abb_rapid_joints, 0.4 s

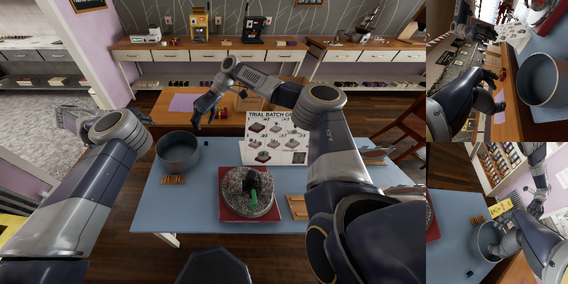R joints 20 97 -95 43 140 -88 -96, 583 -82 293, 9 12 -99, -43 90 7, 45, tips 15 19 124, 23 79 125, 6 78 125, -10 40 66, -21 39 59. L joints -12 93 104 59 -42 -102 -147, 658 180 268, 55 -28 -79, 9 96 -27, 50, tips 15 -20 124, 23 -97 126, 6 -72 125, -10 -40 66, -22 -39 59. Torso joints 625. Base. Camera 114 -18 686, 66 -15 -73, -21 -98 0
T_ROB_R: MoveAbsJ [20.5,97.3,-94.7,42.7,139.6,-87.9,-95.9], vmax, fine, tool0;
T_ROB_R: g_MoveTo 44.9;
T_ROB_R: Set_thumb [15.4,18.7,124.1];
T_ROB_R: Set_index [23.4,78.8,125.3];
T_ROB_R: Set_middle [6.1,78.5,124.9];
T_ROB_R: Set_ring [-9.7,40.0,65.8];
T_ROB_R: Set_little [-21.1,38.9,59.0];
T_ROB_L: MoveAbsJ [-12.4,93.3,104.1,58.5,-41.6,-101.8,-146.8], vmax, fine, tool0;
T_ROB_L: g_MoveTo 49.8;
T_ROB_L: Set_thumb [15.3,-19.5,124.2];
T_ROB_L: Set_index [23.5,-97.0,126.2];
T_ROB_L: Set_middle [5.9,-71.6,125.1];
T_ROB_L: Set_ring [-9.7,-40.4,65.5];
T_ROB_L: Set_little [-21.6,-39.0,58.9];
Set_torso [625.4];
Set_base [0.0,0.0,0.0];

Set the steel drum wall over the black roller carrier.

T_ROB_R: MoveAbsJ [20.4,91.0,-88.2,39.0,138.3,-74.7,-102.5], vmax, fine, tool0;
T_ROB_R: g_MoveTo 32.2;
T_ROB_R: Set_thumb [15.6,29.1,122.4];
T_ROB_R: Set_index [23.4,72.0,124.8];
T_ROB_R: Set_middle [6.1,72.5,124.1];
T_ROB_R: Set_ring [-9.7,40.0,64.9];
T_ROB_R: Set_little [-21.1,39.4,58.3];
T_ROB_L: MoveAbsJ [-10.4,91.1,104.6,55.2,-40.2,-102.9,-150.1], vmax, fine, tool0;
T_ROB_L: g_MoveTo 36.6;
T_ROB_L: Set_thumb [15.4,-23.6,124.3];
T_ROB_L: Set_index [23.4,-79.7,125.7];
T_ROB_L: Set_middle [5.9,-69.9,125.1];
T_ROB_L: Set_ring [-9.7,-40.5,66.2];
T_ROB_L: Set_little [-21.3,-39.0,59.1];
